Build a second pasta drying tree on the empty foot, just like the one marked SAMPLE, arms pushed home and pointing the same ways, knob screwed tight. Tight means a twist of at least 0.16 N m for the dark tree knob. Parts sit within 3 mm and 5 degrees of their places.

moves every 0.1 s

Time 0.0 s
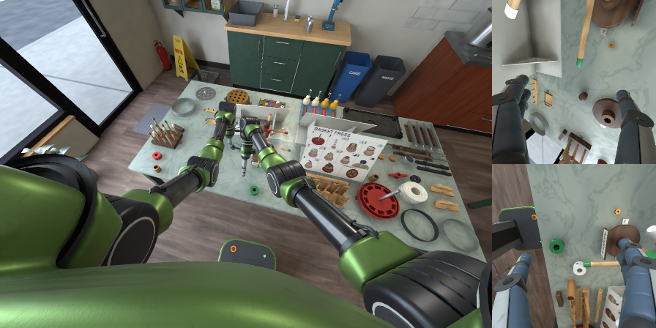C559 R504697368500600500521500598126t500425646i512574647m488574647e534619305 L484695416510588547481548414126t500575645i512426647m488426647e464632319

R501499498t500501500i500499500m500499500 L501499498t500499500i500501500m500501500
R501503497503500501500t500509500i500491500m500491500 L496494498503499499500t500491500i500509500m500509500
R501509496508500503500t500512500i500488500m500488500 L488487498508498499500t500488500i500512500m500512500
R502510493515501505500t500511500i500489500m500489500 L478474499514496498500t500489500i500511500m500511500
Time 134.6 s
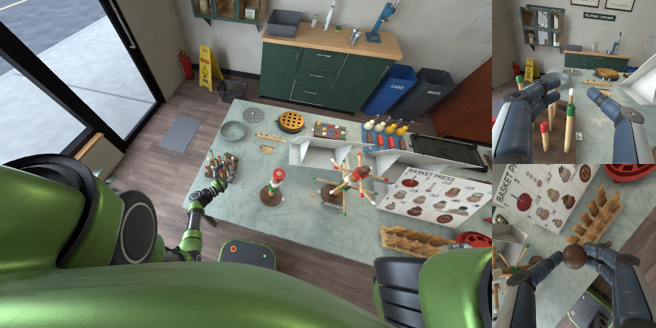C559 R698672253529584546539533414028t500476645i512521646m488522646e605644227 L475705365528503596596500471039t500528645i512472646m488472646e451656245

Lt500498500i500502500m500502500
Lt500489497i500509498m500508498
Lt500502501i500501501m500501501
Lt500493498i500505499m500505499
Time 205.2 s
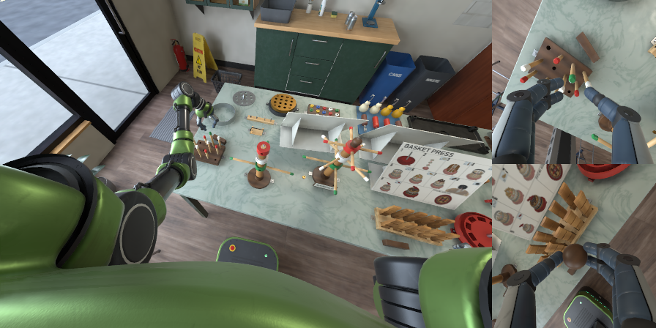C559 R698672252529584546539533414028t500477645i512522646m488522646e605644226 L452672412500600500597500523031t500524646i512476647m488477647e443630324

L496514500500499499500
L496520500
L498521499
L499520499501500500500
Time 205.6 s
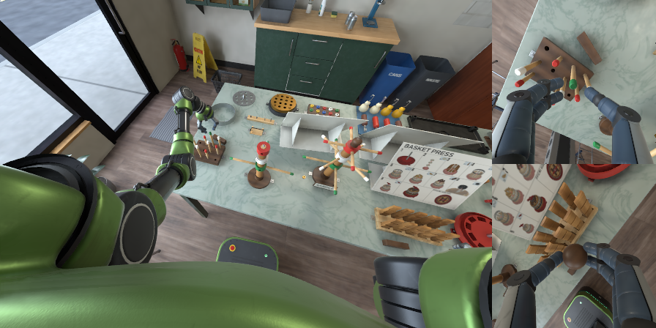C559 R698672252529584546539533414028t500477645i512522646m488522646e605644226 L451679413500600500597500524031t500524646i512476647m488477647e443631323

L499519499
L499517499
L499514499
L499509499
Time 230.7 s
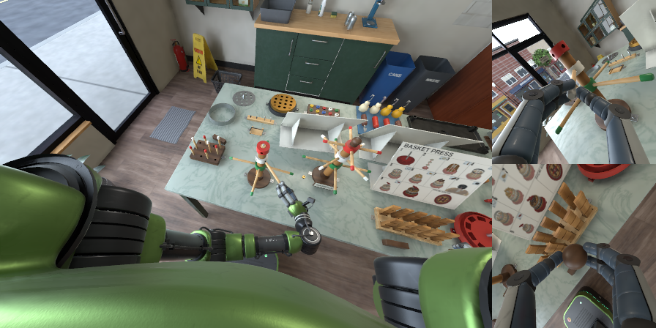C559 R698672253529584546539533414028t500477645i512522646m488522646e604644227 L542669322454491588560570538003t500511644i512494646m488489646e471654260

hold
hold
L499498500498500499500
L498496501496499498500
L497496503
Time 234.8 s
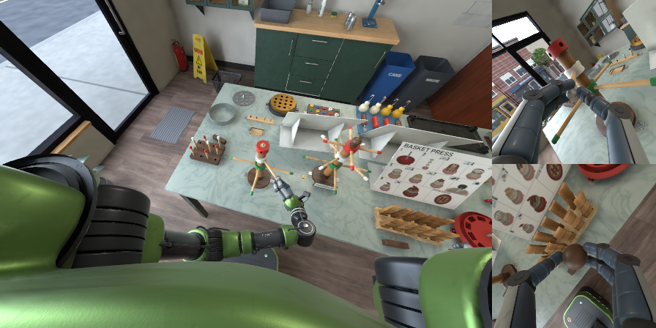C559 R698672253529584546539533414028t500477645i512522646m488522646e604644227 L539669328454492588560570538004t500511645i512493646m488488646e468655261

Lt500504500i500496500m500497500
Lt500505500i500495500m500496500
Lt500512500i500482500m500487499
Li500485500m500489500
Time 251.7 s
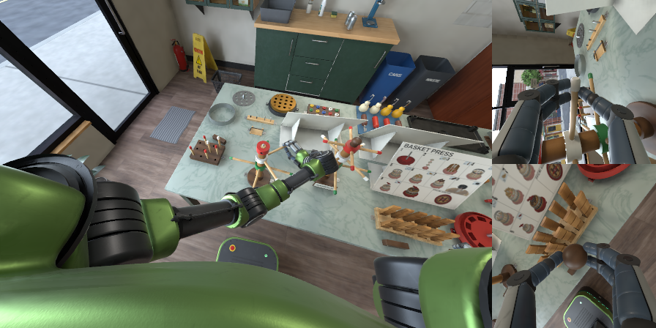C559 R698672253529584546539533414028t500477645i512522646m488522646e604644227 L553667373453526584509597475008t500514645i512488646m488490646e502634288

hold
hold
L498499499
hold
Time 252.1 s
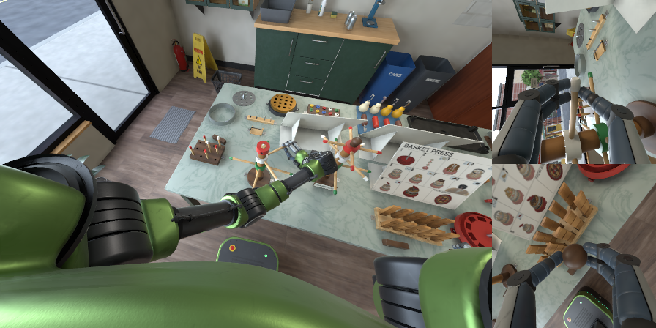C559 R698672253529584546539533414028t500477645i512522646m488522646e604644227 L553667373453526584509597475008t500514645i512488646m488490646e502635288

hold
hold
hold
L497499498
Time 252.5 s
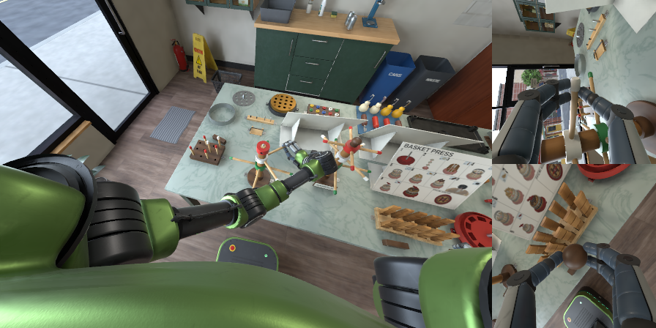C559 R698672253529584546539533414028t500477645i512522646m488522646e604644227 L553667373453526584509597475008t500514645i512488646m488490646e502635288

L495499497
L493499496
L492499495
L492499495
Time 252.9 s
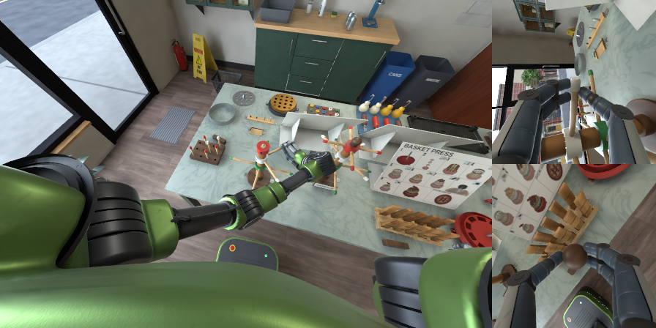C559 R698672253529584546539533414028t500477645i512522646m488522646e604644227 L551667372453526584509597475008t500514645i512488646m488490646e500637287

L492499495
L494501497499500501500
L496502498499500503500
L498502499499500503500
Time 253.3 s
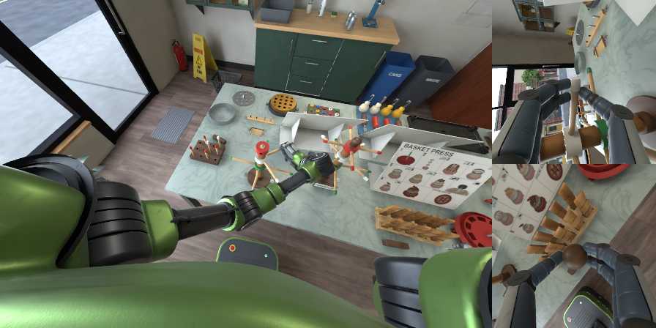C559 R698672253529584546539533414028t500477645i512522646m488522646e604644227 L549668371452526584507596475008t500514645i512488646m488490646e499638286

hold
L499500499
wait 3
Lt500495498i500507497m500504498
L498500499t500498499i500502499m500501499
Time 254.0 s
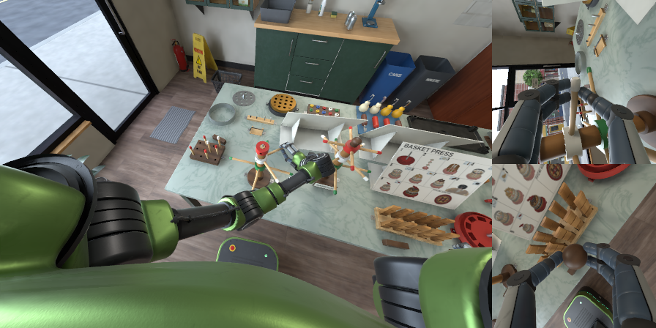C559 R698672253529584546539533414028t500477645i512522646m488522646e604644227 L550668371452525584506596474008t500514645i512488646m488490646e499637286

Lt500501500i500499500m500499500
L499500498t500502500i500498500m500498500
L502498494t500503500i500497500m500497500
L505495488t500504500i500496500m500496500
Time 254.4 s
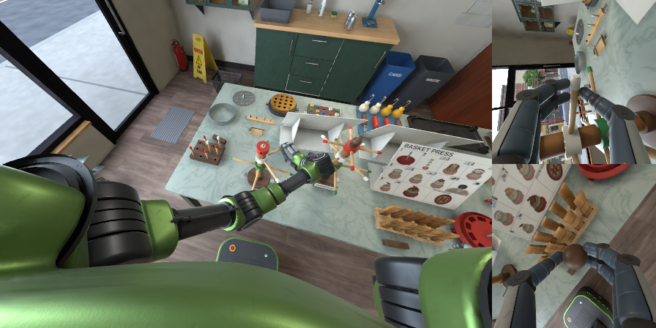C559 R698672253529584546539533414028t500477645i512522646m488522646e604644227 L550668370452525584506596474013t500516645i512486647m488487646e499637286

L508492482t500508500i500491500m500490500
L509489479500499500500t500507501
L506481483502496499500
L500471490505492498500m500496500
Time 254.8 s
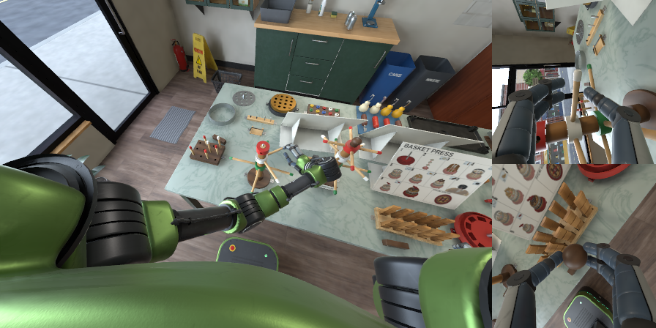C559 R698672253529584546539533414028t500477645i512522646m488522646e604644227 L553665365451525584507597475029t500524645i512478647m488478646e501637284

L490464501506488495500
L481463510506485493500
L469469521504483489500
L461477529502484485500
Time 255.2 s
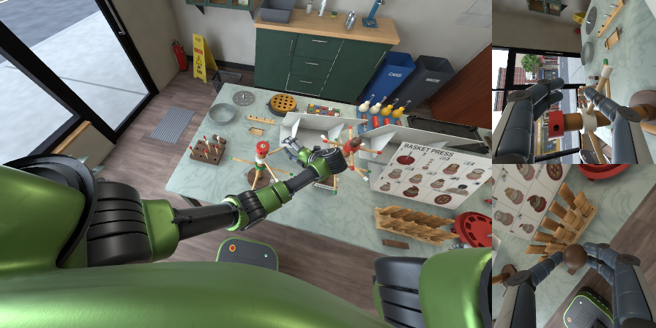C559 R698672253529584546539533414028t500477645i512522646m488522646e604644227 L548654367441524577517597482031t500524646i512477647m488476646e502635287

L451488537499485481500
L444496541496486478500
L435503543494485476500
L429507543492483475500
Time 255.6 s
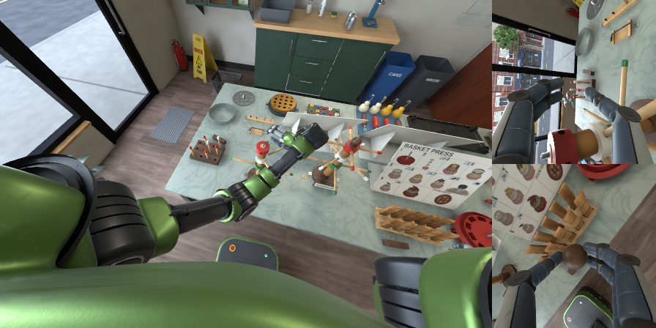C559 R698672253529584546539533414028t500477645i512522646m488522646e604644227 L530652380436542565543589484031t500524646i512477647m488476646e494637295

L424511540491482474500
L422513536490481474500
L420517531489480473500
L419520526489480472500
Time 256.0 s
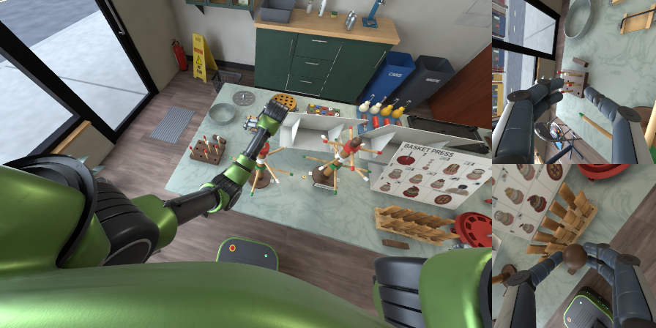C559 R698672252529584546539533414028t500477645i512522646m488522646e604644226 L505657393441567544570570487031t500524646i512477647m488476646e480639304

L417523522489480471500
L417525517489480471500
L416528513489480471500
L417531510489480470500
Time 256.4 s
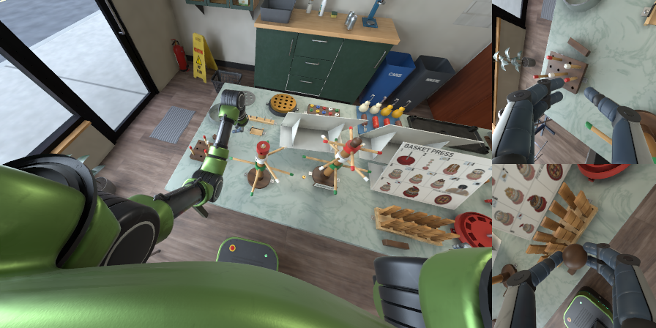C559 R698672252529584546539533414028t500477645i512522646m488522646e604644226 L479666399460589521591542499031t500524646i512477647m488476646e463640310

L419533506489480469500
L424533503490481470500
L437533501492483474500
L453533499494487480500
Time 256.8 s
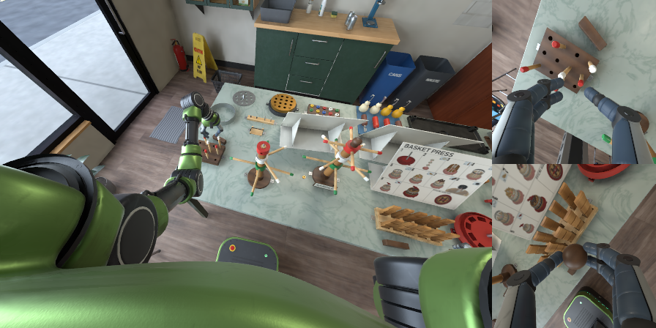C559 R698672252529584546539533414028t500477645i512522646m488522646e605644226 L454678401490599503598510517031t500524646i512477647m488476646e447640312

L473531499497492488500
L488528499
L497524499
L499521499
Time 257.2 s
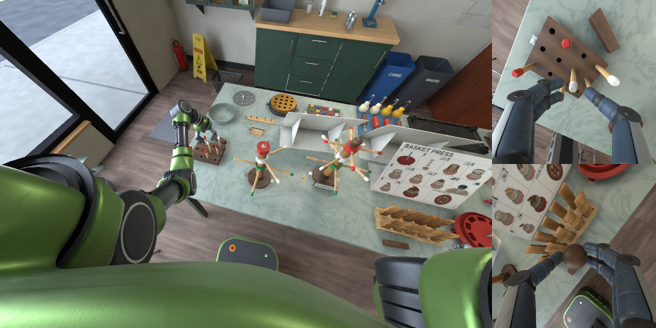C559 R698672252529584546539533414028t500477645i512522646m488522646e605644226 L448688401500600500597500524031t500524646i512477647m488476646e442640312

L499513499
L499507499
hold
hold
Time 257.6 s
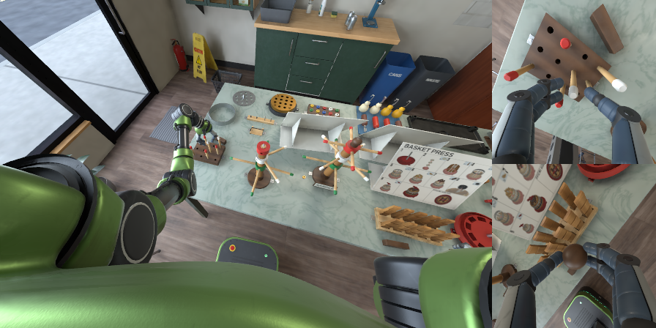C559 R698672252529584546539533414028t500477645i512522646m488522646e605644226 L448691401500600500597500524031t500524646i512477647m488476646e442640312

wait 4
L500499499
hold
hold
L499500499t500495500i500505500m500504500
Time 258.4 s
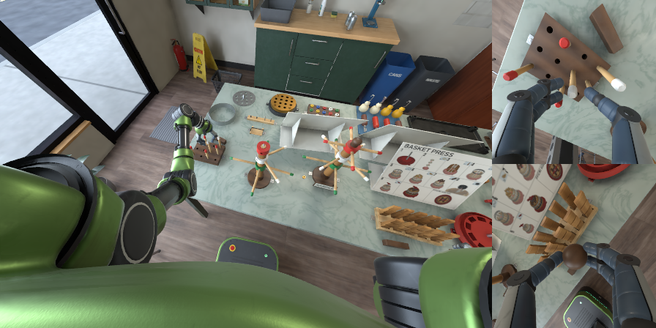C559 R698672252529584546539533414028t500477645i512522646m488522646e605644226 L448691401500600500597500523031t500524646i512477647m488476646e442640311

hold
Lt500495500i500505500m500504500
Lt500495500i500505500m500504500
Lt500495500i500505500m500504500
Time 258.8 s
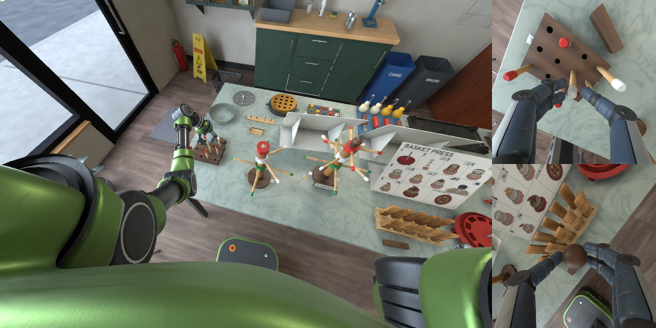C559 R698672252529584546539533414028t500477645i512522646m488522646e605644226 L448691401500600500597500523020t500518646i512482647m488481646e442640311

Lt500495500i500505500m500504500
Lt500495500i500505500m500504500
Lt500495500i500505500m500504500
Lt500495500i500505500m500504500
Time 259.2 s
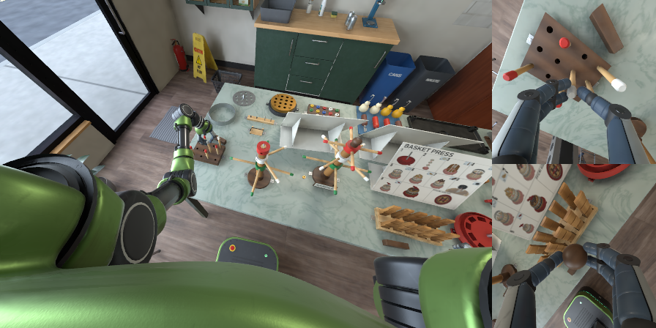C559 R698672252529584546539533414028t500477645i512522646m488522646e605644226 L448691401500600500597500523009t500512646i512488647m488485646e442640311

Lt500495500i500506500m500504500
Lt500499500i500506500m500499500
Lt500498499i500502499m500501500
Lt500494497i500503498m500504498
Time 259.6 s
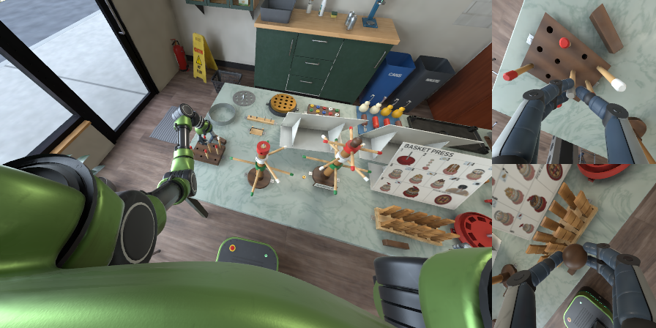C559 R698672252529584546539533414028t500477645i512522646m488522646e605644226 L448691401500600500597500523005t500511646i512492648m488486647e442640312

Lt500493497m500506498
L499495499
L499486499i500503499
L499476499
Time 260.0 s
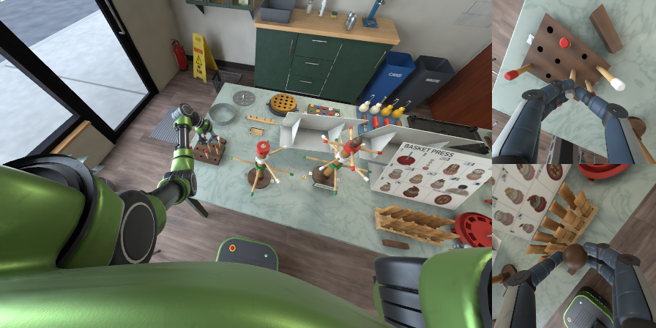C559 R698672252529584546539533414028t500477645i512522646m488522646e605644226 L448690401500600500597500524003t500509645i512493646m488486646e442640311

L499469499
L500463501502500500500
L501457505507499499500
L502454508515498498500
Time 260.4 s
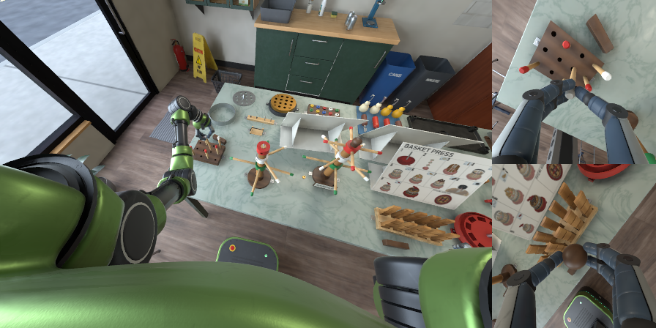C559 R698672252529584546539533414028t500477645i512522646m488522646e605644226 L448678402500600503597499524002t500509645i512493646m488486647e442640312

L503453508524497496500
L503457502528498494500m500507498
L502461494529501492500t500494497
L502467485526503491500t500493497i500502499m500508497
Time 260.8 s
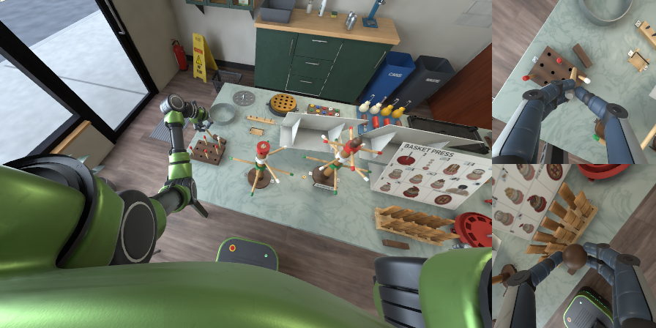C559 R698672252529584546539533414028t500477645i512522646m488522646e605644226 L450663404506595531596486524002t500509645i512493646m488486647e442645303

L503474478523505489500
L506481471520506485500
L510488464517508481500
L515494455514509476500
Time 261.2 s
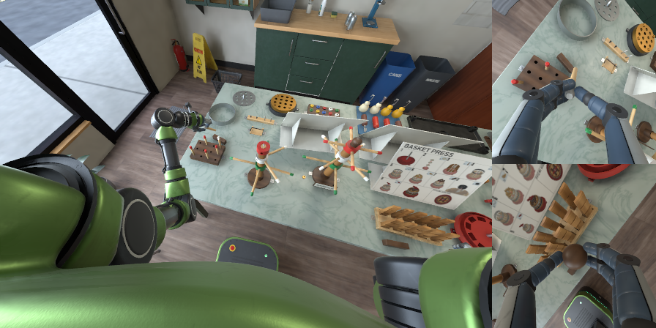C559 R698672252529584546539533414028t500477645i512522646m488522646e605644226 L452656396522582552594467512001t500508645i512494646m488486647e442651289

L521500446511510472500
L526506439509510469500
L530511434508510467500
L532514431508509466500
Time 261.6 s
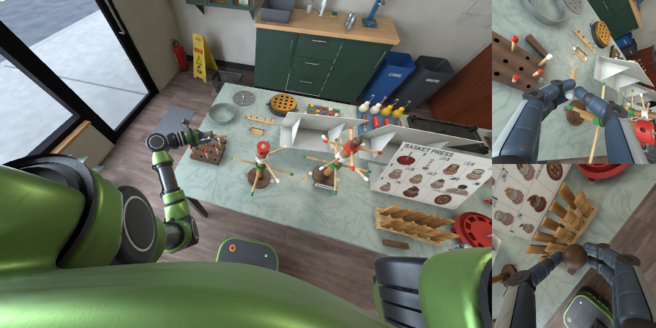C559 R698672253529584546539533414028t500477645i512522646m488522646e605644226 L461656377553563556578438497001t500508645i512494646m488486647e446656269

L534516429507509466500
L533517429506508467500
L531519428504508467500
L526520433504507468500
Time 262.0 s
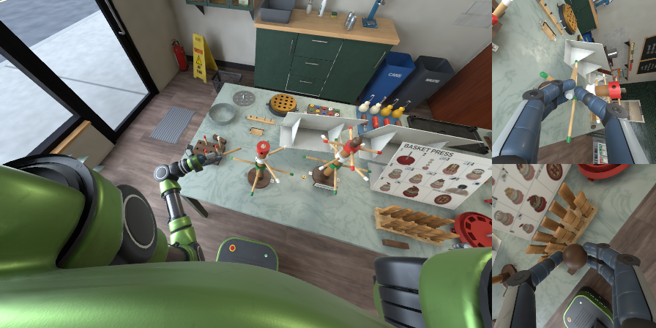C559 R698672253529584546539533414028t500477645i512522646m488522646e605644227 L473661354577534553548414485001t500508645i512494646m488486647e454656247

L520519440503506471500m500509497
L516516456503504476500
L517512474502503483500
L518507490502502490500
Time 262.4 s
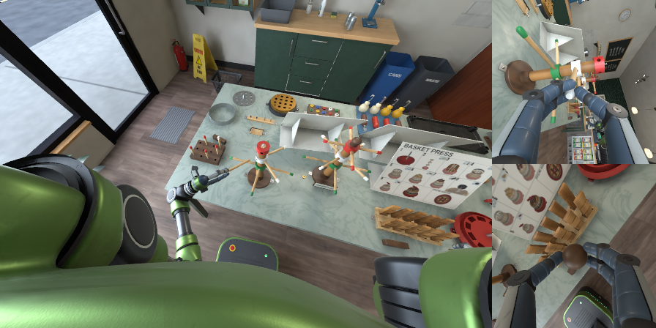C559 R698672253529584546539533414028t500477645i512522646m488522646e605644227 L480666337586508550520404480001t500508645i512494646m488486647e459654236

L517503501t500496499i500499500m500508497
L512501504
L507501503
hold
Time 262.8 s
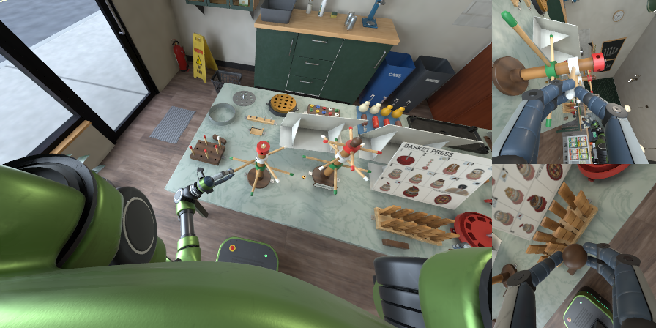C559 R698672253529584546539533414028t500477645i512522646m488522646e605644227 L485667337587504549516404479002t500509645i512493646m488486647e456654235

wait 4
L498500500
hold
hold
hold
L498499502500502500500
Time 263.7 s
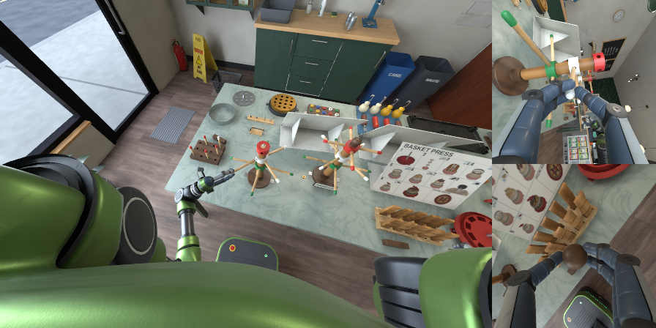C559 R698672253529584546539533414028t500477645i512522646m488522646e605644227 L485667337587505549517404479002t500508645i512493646m488486647e456654236

L497499503500504500500
L496499505500505500500
L497500505500506500500
L500500505
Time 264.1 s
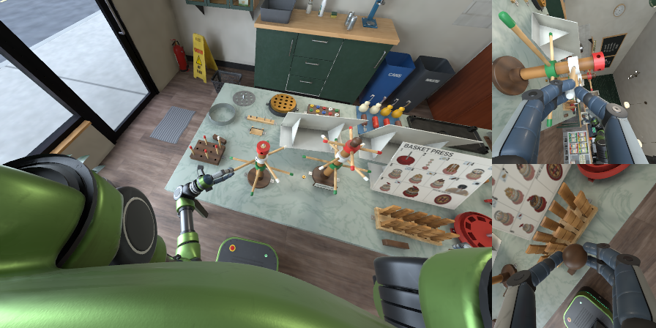C559 R698672253529584546539533414028t500477645i512522646m488522646e605644227 L485667339589505544516404479002t500508645i512493646m488486647e455655239

L503500504
L503499502
hold
hold
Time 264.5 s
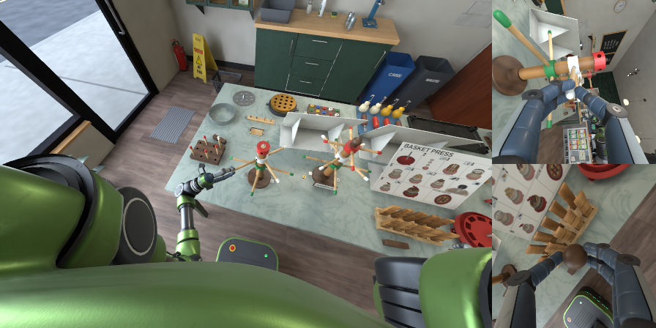C559 R698672253529584546539533414028t500477645i512522646m488522646e605644227 L486667340590505542515404478002t500508645i512493646m488486647e454655241

hold
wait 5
L500500500
hold
L501500500
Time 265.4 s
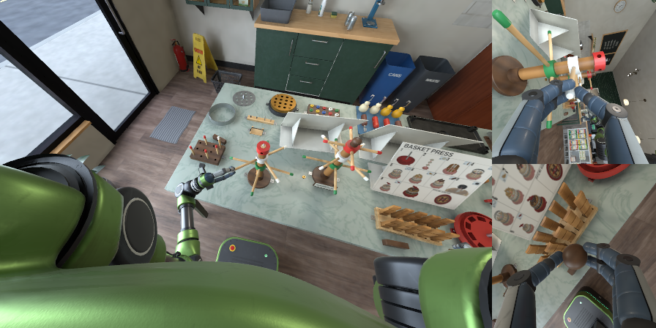C559 R698672253529584546539533414028t500477645i512522646m488522646e605644227 L486667340590505543515404478002t500508645i512493646m488486647e454655241

hold
L501500500
L501500500
L502500501
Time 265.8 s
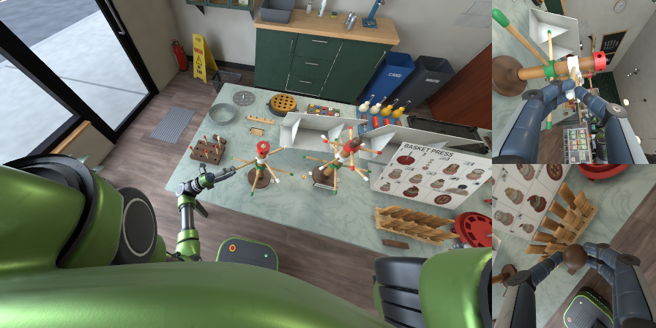C559 R698672253529584546539533414028t500477645i512522646m488522646e605644227 L487667340590505543515404478002t500508645i512493646m488486647e454655241

L503500502
L504500502
L504500502500499499500
L504499502
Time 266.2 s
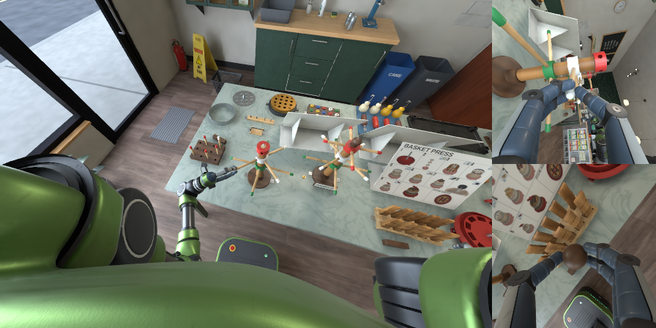C559 R698672253529584546539533414028t500477645i512522646m488522646e605644227 L488667341590504543515404478002t500508645i512493646m488486647e454655241

L505499502
L505499503
L505500503
L503501502500500499500
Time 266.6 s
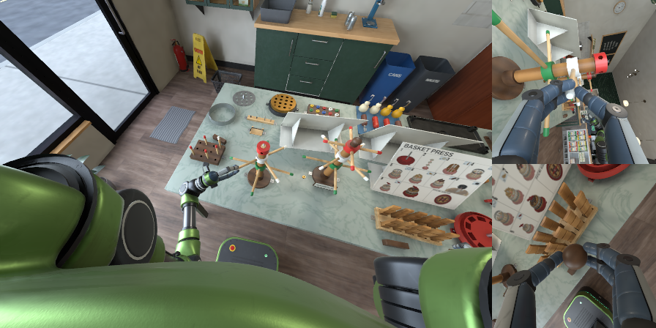C559 R698672253529584546539533414028t500477645i512522646m488522646e605644227 L491667342590504543515403478002t500509645i512493646m488486647e453655241

L501503501501500497500
L499504500502500497500
hold
L499502499501500499500
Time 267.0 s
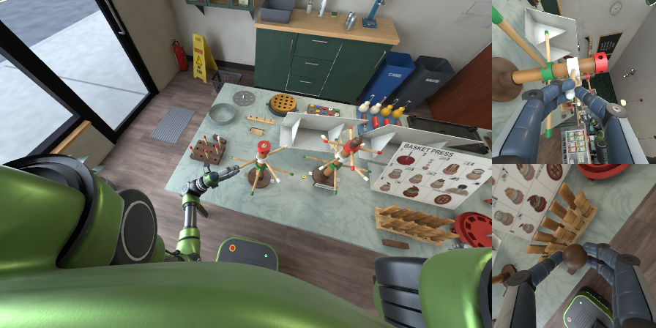C559 R698672253529584546539533414028t500477645i512522646m488522646e605644227 L491668342590501543512403477002t500509645i512493646m488486646e452655242

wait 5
L500500500
hold
hold
hold
L501499500499500501500
